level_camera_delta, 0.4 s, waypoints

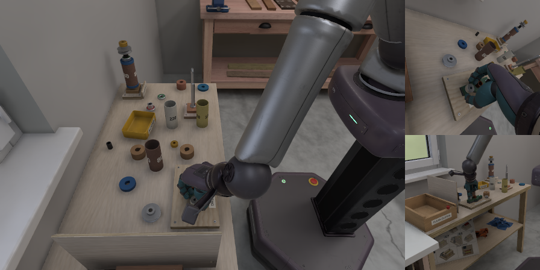R -11 515 291, 0 100 0, -68 0 73, 33, tips 15 23 124, 24 70 125, 6 71 125, -10 40 66, -22 39 60. Base. Camera 572, 1 70 71, 100 -2 0

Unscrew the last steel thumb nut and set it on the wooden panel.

R500501500500500500491t500504500i500496500m500495500r500500500l501500499 B500500500
